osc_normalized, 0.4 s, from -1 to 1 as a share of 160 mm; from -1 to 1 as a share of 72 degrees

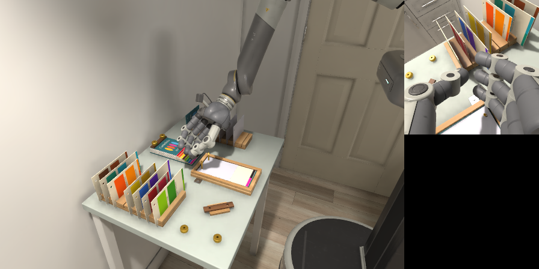R 655 259 123, 33 74 -58, 79 -56 -26, 8, tips 0 -16 175, 30 13 178, 0 15 179, -30 14 178. Base. Camera 369 869 599, 32 -79 -53, -93 -37 -1

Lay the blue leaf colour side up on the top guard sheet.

[0.232, 0.164, 0.032, -0.150, -0.179, 0.185, 0.90, 0.000, 0.000, 0.000, 0.000, 0.000, 0.000, 0.000, 0.000, 0.000, 0.000, 0.000, 0.000, 0.000, 0.000, 0.000]
